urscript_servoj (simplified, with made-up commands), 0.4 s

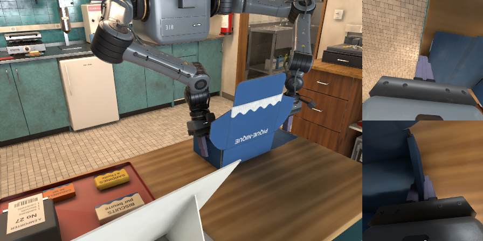R joints 75 31 -114 109 -57 -41 -18, 426 -128 35, 34 0 -94, 0 -100 0, 13. L joints 84 47 -124 98 -52 -9 -41, 426 300 14, 0 0 -100, 0 -100 0, 0. Torso joints 558. Base. Camera 1086 -636 537, -78 47 -41, 53 85 -2
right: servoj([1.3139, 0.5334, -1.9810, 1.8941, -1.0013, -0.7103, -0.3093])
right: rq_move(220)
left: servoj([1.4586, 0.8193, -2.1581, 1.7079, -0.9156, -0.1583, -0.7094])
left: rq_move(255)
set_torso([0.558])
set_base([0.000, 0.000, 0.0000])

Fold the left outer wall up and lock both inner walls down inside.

right: servoj([1.3134, 0.5362, -1.9809, 1.8962, -0.9947, -0.7111, -0.3131])
right: rq_move(254)
left: servoj([1.4589, 0.8086, -2.1504, 1.7172, -0.9253, -0.1638, -0.6910])
left: rq_move(254)
